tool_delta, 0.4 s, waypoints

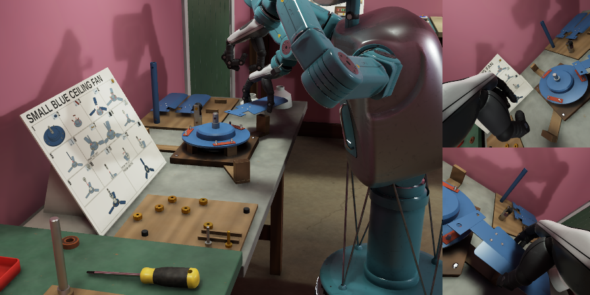R 103 517 1709, -7 100 7, -72 -10 68, 72, tips 15 4 125, 21 90 125, 4 90 125. L 49 344 1402, 0 100 0, 95 0 -30, 11, tips 18 -28 106, 17 -66 108, 6 -43 74. Base. Camera 616, -1 36 93, 100 2 0

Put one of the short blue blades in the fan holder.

R502493516501500500485t501507500i500494501m500498501 L500500500500500500500t500500501i500500500m500500500 B500500500
